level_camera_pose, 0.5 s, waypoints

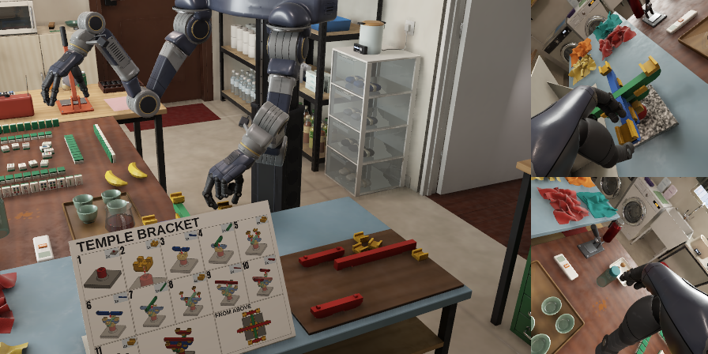R -588 519 1663, 0 100 0, -68 0 -73, 96, tips 15 -12 123, 21 106 124, 4 106 125, -13 107 122, -28 104 102. L -94 657 1265, -2 100 0, 91 2 42, 39, tips 15 -20 124, 24 -74 125, 7 -74 125, -10 -40 66, -22 -39 59. Base. Camera 837, 1 42 91, 100 -1 0
R353630666500600500432500427096t500500500i500500500m500500500r500500500l500500500 L477664566498600500591502542039t500500500i500500500m500500500r500500500l500500500 B500500500

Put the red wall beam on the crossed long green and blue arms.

L486646566498600500583501555038i500501500
